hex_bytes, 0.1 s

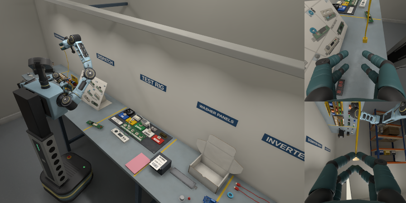R -756 598 1657, -73 50 47, -54 0 -84, 0, tips 19 -6 131, 19 10 132, -19 4 131, -19 -5 131. L -794 1087 1680, 67 62 -42, -53 0 -85, 30, tips 19 23 131, 19 -23 131, -19 -23 131, -19 23 131. Base. Camera 1219, 3 57 82, 100 -5 0

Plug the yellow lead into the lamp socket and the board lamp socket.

800800800800800800FFF800800800800800800800800800800800800800800800800800800BA0800800800800800800800800800800800800800800800
